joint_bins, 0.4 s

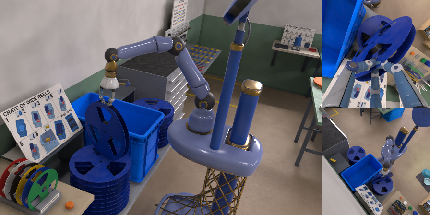R joints -5 30 36 80 -11 70 -50, 497 283 583, 0 14 -99, -1 99 14, 0, tips 0 -8 145, 0 5 143, -7 1 146. Torso joints 591. Base. Camera -183 1425 1293, 29 -83 -47, -92 -37 10

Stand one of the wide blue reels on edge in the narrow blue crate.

128 128 128 129 128 127 128 90 128 128 128 129 128 129 128 128 128 128 128 128 128
